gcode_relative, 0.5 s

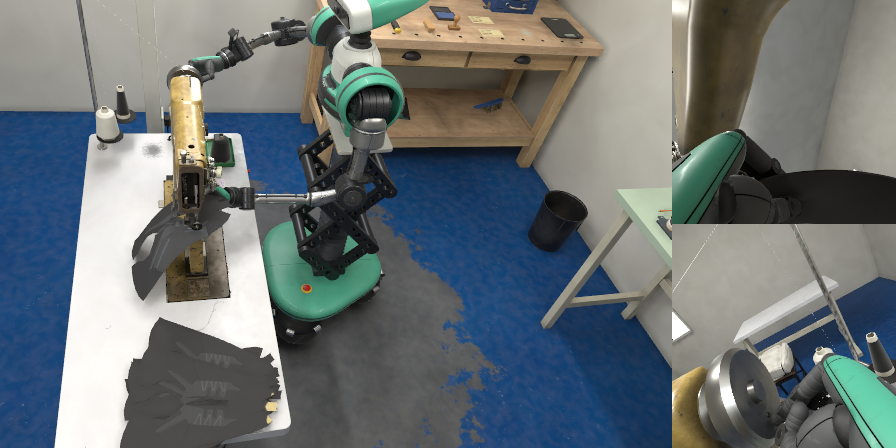R 519 -56 346, 34 86 -38, 93 -37 1, 0, tips 21 44 80, 17 51 125, 6 44 75, -10 40 66, -22 39 59. L 564 323 202, 77 63 -9, -33 27 -91, 0, tips 16 -38 126, 23 -51 126, 4 -53 127, -12 -47 122, -28 -49 109. Base. Camera 574 1515 1367, -27 -66 -71, -96 21 16

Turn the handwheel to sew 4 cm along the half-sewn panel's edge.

T1 G91 G1 X50.2 Y11.3 Z59.2 A-0.5 B0.2 C0.5 S0.0
T1 M100 (index) 0.9 -1.3 -0.7
T2 G91 G1 X2.3 Y4.2 Z-2.1 A-0.4 B0.1 C-0.2 S0.1
M100 (base) 0.0 -0.1 0.0
